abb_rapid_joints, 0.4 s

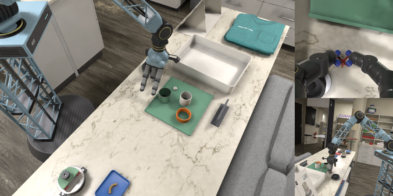R joints 30 54 32 99 135 -42 -37, 735 -94 37, -2 -4 -100, -43 -90 5, 19, tips 0 -24 176, 30 117 164, 0 18 178, -30 117 164. Torso joints 606. Camera 694 -802 808, -1 59 -80, 100 -1 -2
MoveAbsJ [30.0,54.3,32.3,98.9,135.0,-42.0,-37.1], vmax, fine, tool0;
g_MoveTo 19.1;
Set_thumb [0.0,-23.9,175.5];
Set_index [30.3,116.6,164.0];
Set_middle [0.0,18.5,177.6];
Set_ring [-30.3,116.6,164.0];
Set_torso [605.9];

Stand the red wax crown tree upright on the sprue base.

MoveAbsJ [31.1,50.9,33.9,99.4,137.9,-44.6,-39.2], vmax, fine, tool0;
g_MoveTo 4.2;
Set_thumb [0.0,-21.0,174.8];
Set_index [30.3,113.0,167.0];
Set_middle [0.0,13.5,175.7];
Set_ring [-30.3,113.0,167.0];
Set_torso [605.0];
